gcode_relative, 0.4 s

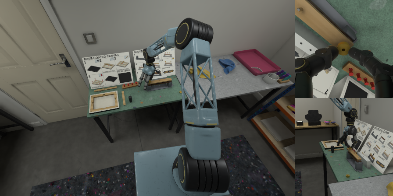R 840 60 127, 1 0 -100, -72 70 0, 17, tips 0 -22 176, 30 107 170, 0 19 178, -30 107 170. Camera 14 193 954, 60 -8 -80, -14 -99 0

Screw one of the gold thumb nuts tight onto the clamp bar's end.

G91 G1 X0.7 Y0.0 Z0.1 A0.2 B-0.1 C-37.7 S1.8
